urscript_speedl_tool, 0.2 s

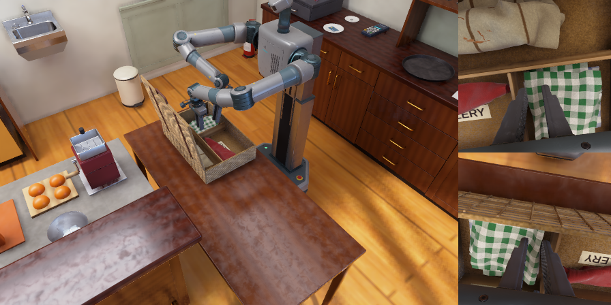R -98 1319 1575, -16 98 -11, 58 0 -82, 22. L -189 1318 1510, 3 100 2, -58 0 82, 24. Base. Camera 1403, -1 71 70, 100 1 0

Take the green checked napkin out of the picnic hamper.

speedl(in_tool([-0.007, -0.002, -0.083, 0.00, 0.00, 0.00]), a=5) # right
rq_move(212) # right
speedl(in_tool([-0.008, 0.007, -0.082, 0.00, 0.00, 0.00]), a=5) # left
rq_move(208) # left
set_base([0.000, 0.000, 0.00])
